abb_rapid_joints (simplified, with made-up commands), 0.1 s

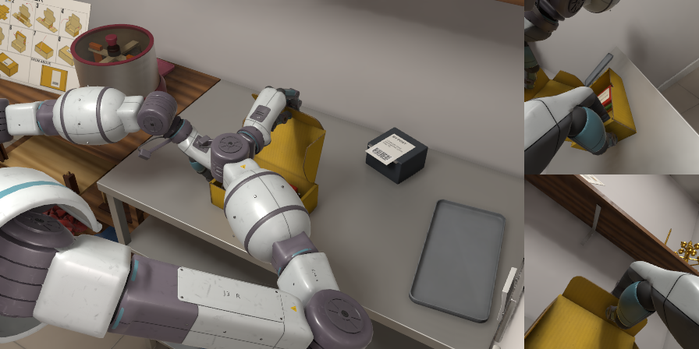R joints 74 46 -66 119 -25 -63 83, 799 -110 248, 82 4 -58, 58 2 82, 0, tips 21 50 152, 27 67 154, 7 68 155. L joints 71 40 -62 111 58 -54 -19, 668 6 45, 27 -2 -96, -25 96 -9, 0, tips 19 -48 152, 24 -71 155, 9 -57 79. Torso joints 473. Base. Camera -144 -808 1085, 58 48 -66, 63 -78 -2
T_ROB_R: MoveAbsJ [74.3,45.9,-66.2,119.2,-24.5,-63.3,83.3], v10, fine, tool0;
T_ROB_R: g_MoveTo 0.0;
T_ROB_R: Set_thumb [20.8,49.7,151.8];
T_ROB_R: Set_index [27.1,67.0,154.3];
T_ROB_R: Set_middle [6.5,67.5,154.6];
T_ROB_L: MoveAbsJ [71.2,40.1,-62.4,110.6,58.3,-53.6,-19.1], v10, fine, tool0;
T_ROB_L: g_MoveTo 0.0;
T_ROB_L: Set_thumb [19.3,-48.2,152.2];
T_ROB_L: Set_index [24.2,-70.6,154.6];
T_ROB_L: Set_middle [8.9,-56.7,79.5];
Set_torso [472.9];
Set_base [0.0,0.0,0.0];

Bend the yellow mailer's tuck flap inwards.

T_ROB_R: MoveAbsJ [70.9,44.9,-66.5,116.0,-37.5,-60.6,90.0], v200, fine, tool0;
T_ROB_R: Set_thumb [24.9,73.8,141.2];
T_ROB_R: Set_index [28.6,47.6,145.8];
T_ROB_R: Set_middle [6.2,57.8,150.1];
T_ROB_L: MoveAbsJ [71.0,39.9,-62.8,109.9,58.3,-53.5,-19.7], v100, fine, tool0;
T_ROB_L: Set_thumb [25.2,-76.0,140.5];
T_ROB_L: Set_index [30.2,-41.9,141.8];
T_ROB_L: Set_middle [8.8,-56.7,79.3];
Set_torso [471.5];
Set_base [-0.1,0.0,0.0];
